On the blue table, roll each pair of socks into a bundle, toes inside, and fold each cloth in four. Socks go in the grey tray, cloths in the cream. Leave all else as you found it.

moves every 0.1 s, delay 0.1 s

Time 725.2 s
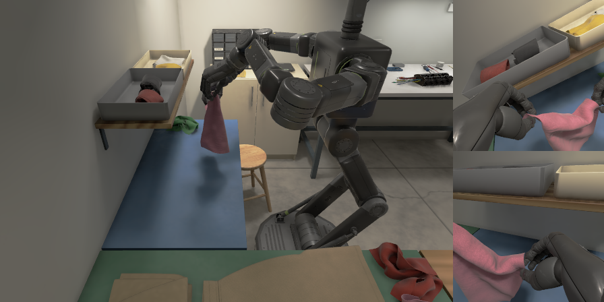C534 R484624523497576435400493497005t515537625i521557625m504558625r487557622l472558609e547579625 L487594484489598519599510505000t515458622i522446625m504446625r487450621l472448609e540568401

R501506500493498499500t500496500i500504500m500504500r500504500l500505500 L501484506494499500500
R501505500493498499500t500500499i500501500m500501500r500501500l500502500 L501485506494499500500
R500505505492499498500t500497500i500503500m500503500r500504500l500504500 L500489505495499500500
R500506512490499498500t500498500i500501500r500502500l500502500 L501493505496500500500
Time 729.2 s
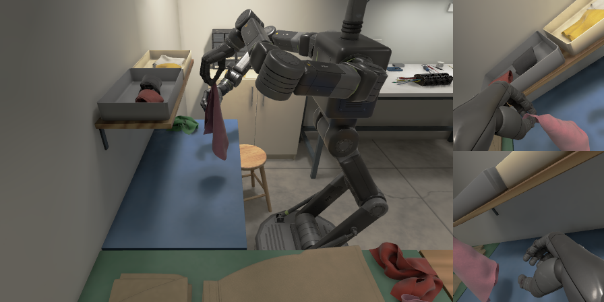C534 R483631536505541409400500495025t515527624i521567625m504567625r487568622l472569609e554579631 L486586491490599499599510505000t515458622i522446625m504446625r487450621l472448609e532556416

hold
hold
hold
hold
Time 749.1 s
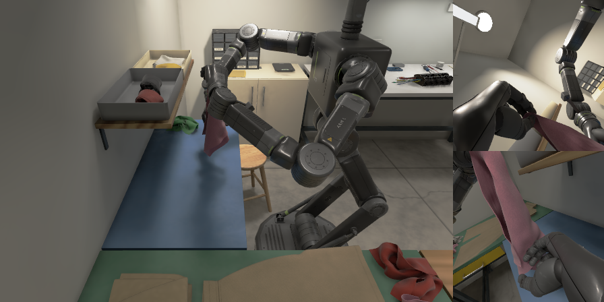C534 R495637505561554442431500428023t515528624i521566625m504566625r487566622l472568609e527571598 L487586491463545581479581446000t514457622i522446625m504446625r487450621l472448609e555609396

hold
hold
hold
hold
hold
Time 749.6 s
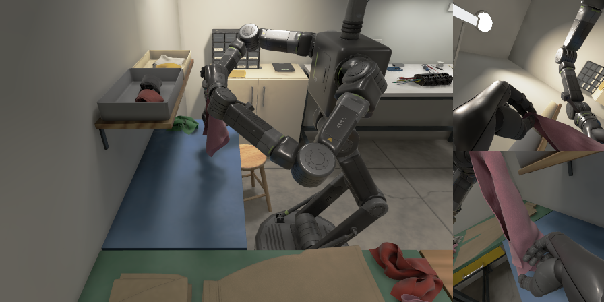C534 R495637505561554442431500428023t515528624i521566625m504566625r487566622l472568609e527571598 L487586491463545581479581446000t514457622i522446625m504446625r487450621l472448609e555609396

hold
hold
hold
hold
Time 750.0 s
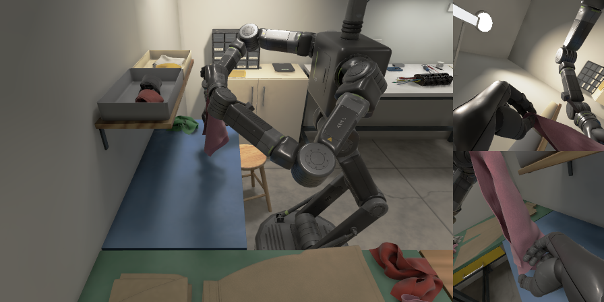C534 R495637505561554442431500428023t515528624i521566625m504566625r487566622l472568609e527571598 L487586491463545581479581446000t514457622i522446625m504446625r487450621l472448609e555609396

hold
R500498502
R496494510497505498500
R491491519494511495500
R488490525492513493500
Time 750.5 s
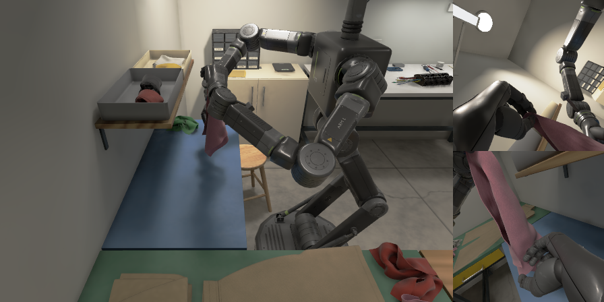C534 R493636507559551437427500432023t515528624i521566625m504566625r487566622l472568609e528571600 L487586491463545581479581446000t514457622i522446625m504446625r487450621l472448609e555609396

R489488524492513494500
R495481513493512496500
R502474502495511497500
R506470497496510497500
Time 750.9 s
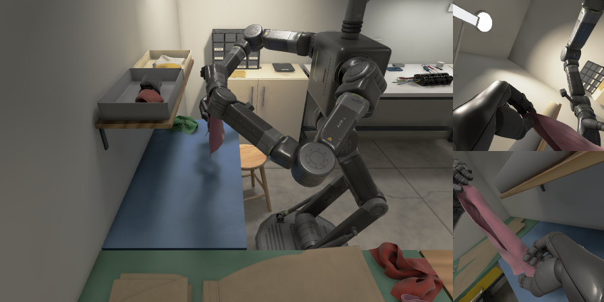C534 R489629514549539422416499446023t515528624i521566625m504566625r487566622l472568609e534574610 L487586491463545581479581446000t514457622i522446625m504446625r487450621l472448609e555609396

R506470497495510498500
R506471497495510498500
R506471498495510498500
R506470498495509498500
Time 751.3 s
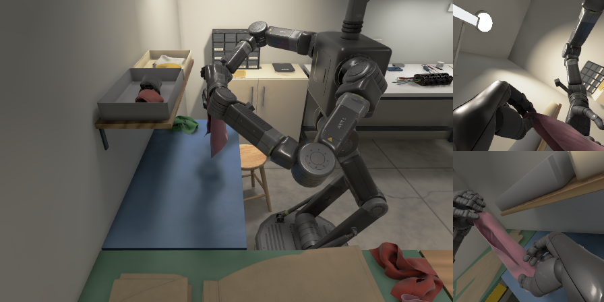C534 R491616512538532413408499460023t515528624i521566625m504566625r487566622l472568609e539571618 L487586491463545581479581446000t514457622i522446625m504446625r487450621l472448609e555609396

R505473498496509498500
R504482498
R502493499499502499500
hold
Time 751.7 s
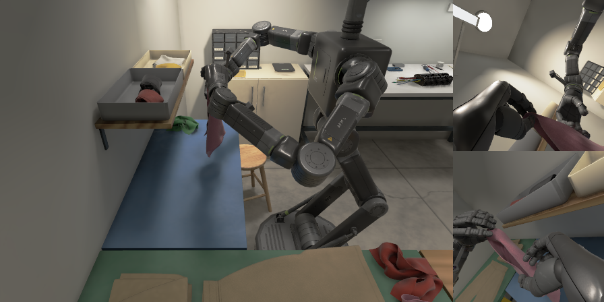C534 R492607511529527408405500469023t515528624i521566625m504566625r487566622l472568609e544571623 L487586491463545581479581446000t514457622i522446625m504446625r487450621l472448609e555609396

hold
hold
hold
hold
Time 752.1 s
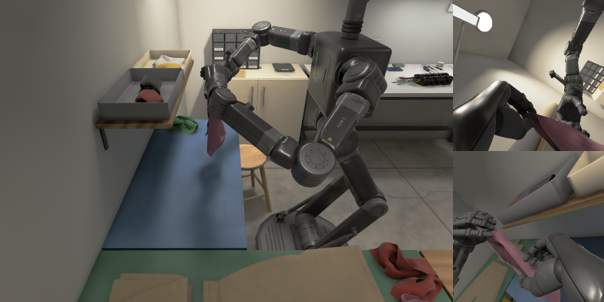C534 R492607511529527408405500470023t515528624i521566625m504566625r487566622l472568609e544571623 L487586491463545581479581446000t514457622i522446625m504446625r487450621l472448609e555609396

hold
hold
hold
hold
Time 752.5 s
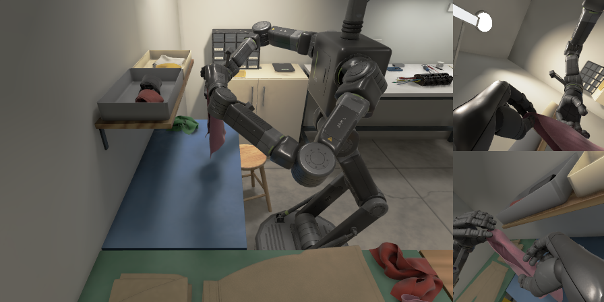C534 R492607511529527408405500470023t515528624i521566625m504566625r487566622l472568609e544571623 L487586491463545581479581446000t514457622i522446625m504446625r487450621l472448609e555609396

hold
hold
hold
hold
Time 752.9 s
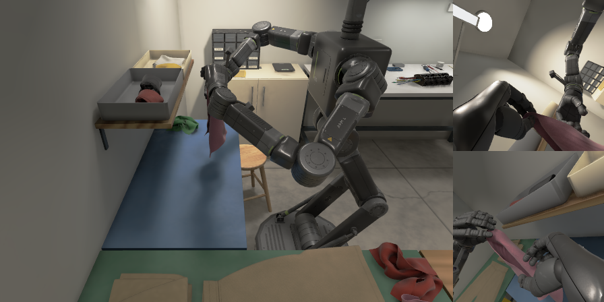C534 R492607511529527408405500470023t515528624i521566625m504566625r487566622l472568609e544571623 L487586491463545581479581446000t514457622i522446625m504446625r487450621l472448609e555609396

hold
hold
hold
hold
